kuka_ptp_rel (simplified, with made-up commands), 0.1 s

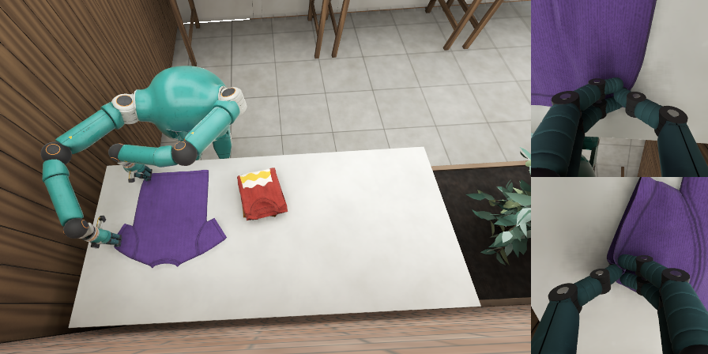R joints 122 69 -103 73 111 -73 -65, 621 -313 817, 1 5 -100, -1 100 5, 0, tips 0 -6 142, 12 7 145, -12 8 145. L joints 133 1 -84 80 100 -81 -164, 311 -225 816, 0 3 -100, 0 -100 -3, 0, tips 0 3 142, 12 -4 144, -12 -3 144. Torso joints 355. Base. Camera 895 377 1963, -43 -2 -90, 4 100 -4

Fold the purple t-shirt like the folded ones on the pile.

R: PTP_REL {A1 0.20, A2 -0.02, A3 0.07, A4 0.11, A5 -0.01, A6 -0.21, A7 0.20}
L: PTP_REL {A1 0.06, A2 0.17, A3 0.10, A4 0.16, A5 0.06, A6 -0.09, A7 0.02}
